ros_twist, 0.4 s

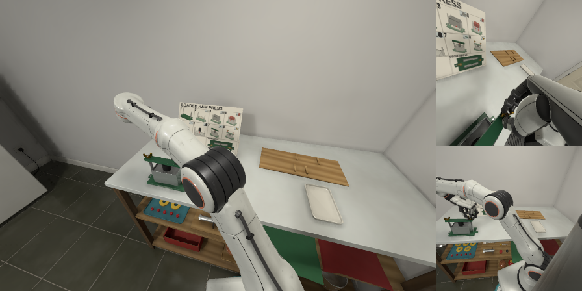R 559 297 167, 1 0 -100, 0 -100 0, 10, tips 17 49 176, 33 73 177, 10 88 180, -15 61 79, -31 59 72. Base. Camera 29 154 625, 81 -4 -59, -5 -100 0

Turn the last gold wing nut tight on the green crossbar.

twist: {linear: {x: 0.000, y: 0.000, z: 0.000}, angular: {x: 0.00, y: 0.00, z: 0.00}}
gripper: {position: 0.030}
thumb: {thumb_x: 0.008, thumb_y: -0.017, thumb_z: 0.000}
index: {index_x: 0.002, index_y: 0.047, index_z: 0.001}
middle: {middle_x: -0.003, middle_y: 0.008, middle_z: -0.006}
ring: {ring_x: 0.001, ring_y: -0.011, ring_z: 0.017}
little: {little_x: 0.001, little_y: -0.009, little_z: 0.023}
cmd_vel: {linear: {x: 0.000, y: 0.000}, angular: {z: 0.000}}
